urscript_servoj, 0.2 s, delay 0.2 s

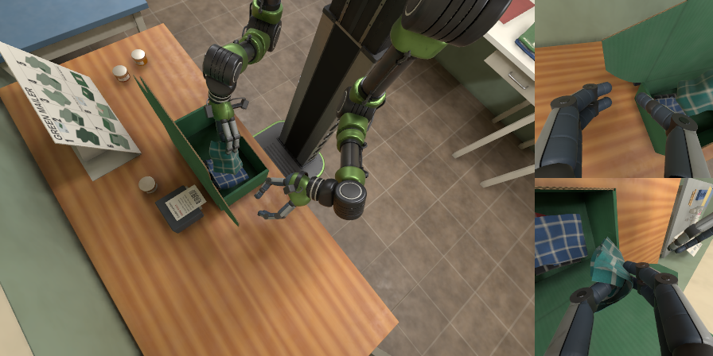R joints -32 -1 122 -4 -108 -53, 433 65 248, 24 69 -68, -7 72 69, 0, tips 0 -7 147, 12 7 148, -12 8 148. L joints 37 -14 123 68 -109 37, 456 261 252, 77 -29 -57, -35 -94 1, 33, tips 0 26 145, 12 -25 147, -12 -24 147. Torso joints 715. Base. Camera 605 344 934, -28 -19 -94, -79 60 12
servoj([-0.5580, -0.0116, 2.1371, -0.0697, -1.8888, -0.9292]) # right
rq_move(255) # right
set_thumb([0.000, -0.007, 0.147]) # right
set_index([0.012, 0.007, 0.148]) # right
set_middle([-0.012, 0.008, 0.148]) # right
servoj([0.6414, -0.2391, 2.1427, 1.1940, -1.9071, 0.6437]) # left
rq_move(188) # left
set_thumb([0.000, 0.026, 0.145]) # left
set_index([0.012, -0.025, 0.147]) # left
set_middle([-0.012, -0.024, 0.147]) # left
set_torso([0.715])
set_base([0.000, 0.000, 0.0000])

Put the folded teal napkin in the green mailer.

servoj([-0.4519, 0.0014, 1.9700, 0.0624, -1.7864, -1.0474]) # right
set_thumb([0.000, 0.001, 0.144]) # right
set_index([0.012, 0.001, 0.146]) # right
set_middle([-0.012, 0.002, 0.146]) # right
set_thumb([0.000, 0.025, 0.145]) # left
set_index([0.012, -0.024, 0.147]) # left
set_base([0.000, 0.000, -0.0001])
